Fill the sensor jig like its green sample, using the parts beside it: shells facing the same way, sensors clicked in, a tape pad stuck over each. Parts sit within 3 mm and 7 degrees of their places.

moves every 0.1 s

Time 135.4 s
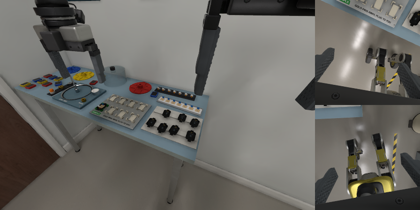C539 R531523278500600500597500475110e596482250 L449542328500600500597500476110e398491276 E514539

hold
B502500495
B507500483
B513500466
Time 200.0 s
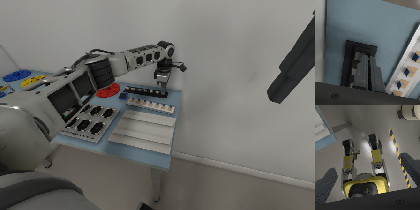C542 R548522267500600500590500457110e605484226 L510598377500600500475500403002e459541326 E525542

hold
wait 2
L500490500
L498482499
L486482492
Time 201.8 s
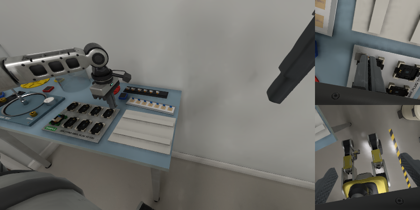C542 R548522267500600500590500457110e605484226 L452591342500600500476500403002e396536301 E525542

L472511483
L484508491
L495503497
hold
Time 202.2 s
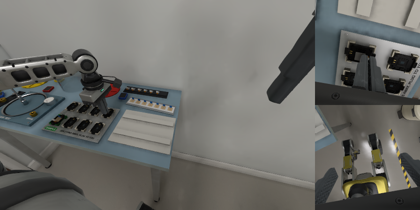C542 R548522267500600500590500457110e605484226 L447594339500600500476500403002e391534294 E525542

hold
L500504501
L500507501
L500508500
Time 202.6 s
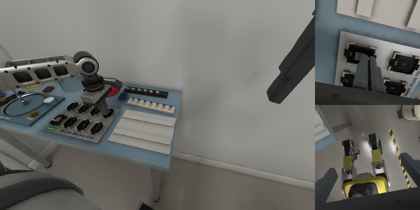C542 R548522267500600500590500457110e605484226 L447596339500600500476500403002e391535294 E525542

L500506500
L500506500
L500509500
hold
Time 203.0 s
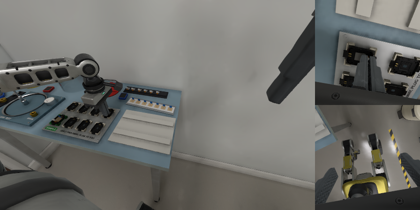C542 R548522267500600500590500457110e605484227 L447597339500600500476500403002e391535294 E525542

L500507500
L500502500
L500497500
L500496500
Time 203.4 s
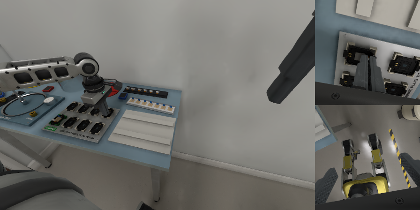C542 R548522267500600500590500457110e605484226 L447596339500600500476500403002e391535294 E525542

hold
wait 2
L500501500
L500503500501500499513
hold
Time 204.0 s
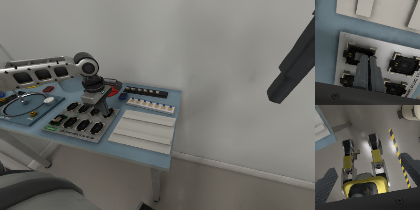C542 R548522267500600500590500457110e605484226 L447596339500600500476500403013e391535294 E525542

hold
hold
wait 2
L500492500
L502484502
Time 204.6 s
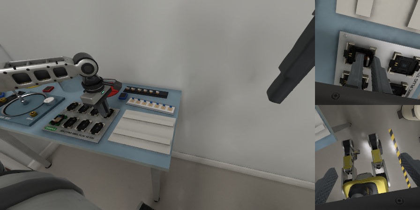C542 R548522267500600500590500457110e605484226 L447595339501600501476501403015e390534293 E525542

L513484509
L525489518
L533495525
L537498528e533505535
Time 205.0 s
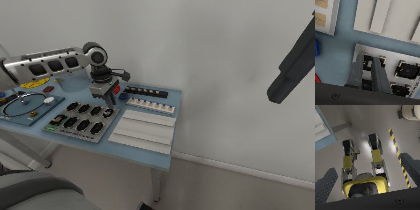C542 R548522267500600500590500457110e605484226 L456590346501600500476501403015e398537303 E525542

L539500529e537503534
L540500529500500500500
L539501528
L539500528
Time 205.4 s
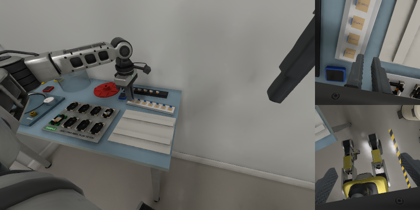C542 R548522267500600500590500457110e605484226 L474590358500600499476500403015e415538316 E525542

L539500529
L539500529
L539500529
L538501528
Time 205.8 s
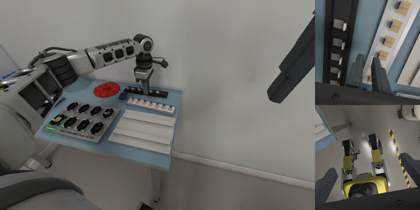C542 R548522267500600500590500457110e605484226 L491590371500600499476499403015e436539325 E525542

L533506524
L524510519
L512508511
L504503503
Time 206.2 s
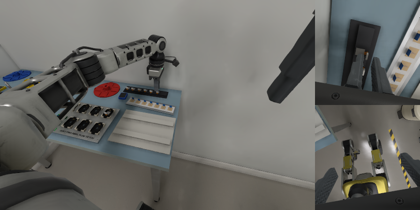C542 R548522267500600500590500457110e605484226 L502593379500600500476500403015e452539326 E525542

hold
hold
L499509501
L499516501
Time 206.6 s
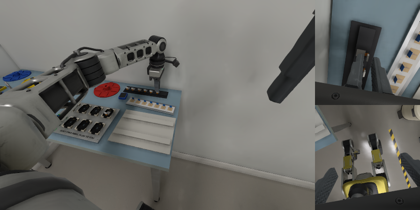C542 R548522267500600500590500457110e605484226 L502593379500600500476500403015e453540326 E525542

L500512500e499502499
L500504500
L500500500
hold
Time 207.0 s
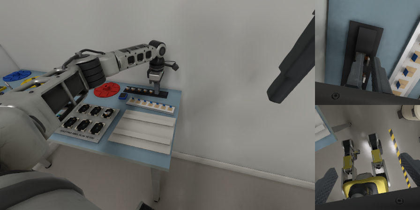C542 R548522267500600500590500457110e605484226 L502597379500600500476500403015e453541326 E525542

L500500500500501500485
hold
hold
hold
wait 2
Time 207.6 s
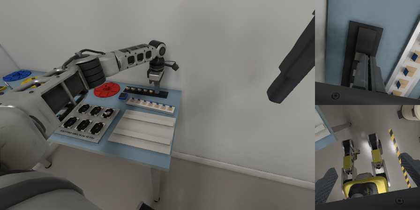C542 R548522267500600500590500457110e605484226 L502597379500600500475500403002e453541326 E525542

L500491500
L498482498
L488482488
L476487476
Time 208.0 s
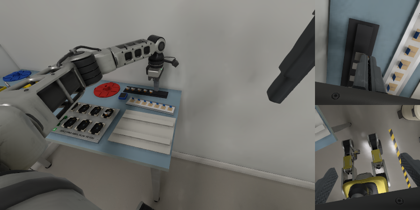C542 R548522267500600500590500457110e605484226 L500592377500600501475501403002e448539326 E525542

L468493468
L465498464
L463501462e449497484
L462501462e451497480
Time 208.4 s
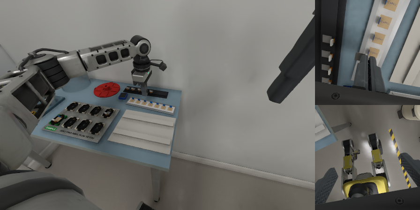C542 R548522267500600500590500457110e605484226 L485590362501600501475501403002e425539321 E525542

L462500462499499501500e455499477
L463500462e457497474
L463501462499500500500e459495471
L463501461
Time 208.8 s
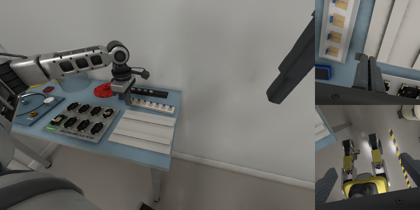C542 R548522267500600500590500457110e605484226 L468590345500600501476501403002e406538310 E525542

L463500462
L463500462
L463501462
L464502464
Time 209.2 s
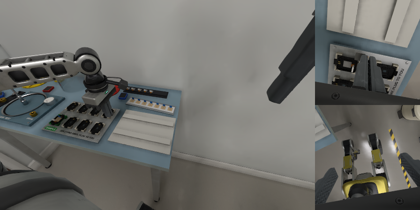C542 R548522267500600500590500457110e605484226 L452590329500600501476501403002e390534292 E525542

L469507469
L477512476
L487509487
hold
